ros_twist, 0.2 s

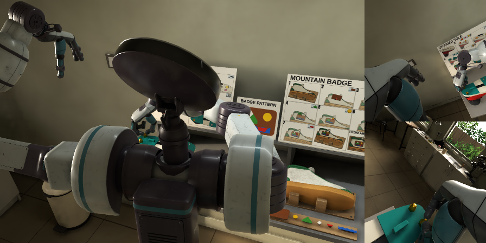R 664 375 216, 0 0 -100, -31 95 0, 0, tips 24 43 134, 27 70 136, 9 54 88. L 454 521 681, 0 0 -100, -100 0 0, 119, tips 21 14 152, 30 -130 154, 6 -130 154. Base. Camera -634 -244 1216, 79 26 -56, 24 -97 -10

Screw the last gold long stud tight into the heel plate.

right_twist: {linear: {x: 0.000, y: 0.000, z: 0.000}, angular: {x: 0.00, y: 0.00, z: 0.00}}
right_gripper: {position: 0.006}
right_thumb: {thumb_x: -0.001, thumb_y: -0.020, thumb_z: 0.000}
right_index: {index_x: -0.005, index_y: 0.021, index_z: 0.000}
right_middle: {middle_x: 0.000, middle_y: 0.000, middle_z: 0.000}
left_twist: {linear: {x: 0.000, y: 0.000, z: 0.000}, angular: {x: 0.00, y: 0.00, z: 0.00}}
left_gripper: {position: 0.119}
left_thumb: {thumb_x: 0.000, thumb_y: 0.000, thumb_z: 0.000}
left_index: {index_x: 0.000, index_y: 0.000, index_z: 0.000}
left_middle: {middle_x: 0.000, middle_y: 0.000, middle_z: 0.000}
cmd_vel: {linear: {x: 0.000, y: 0.000}, angular: {z: 0.00}}
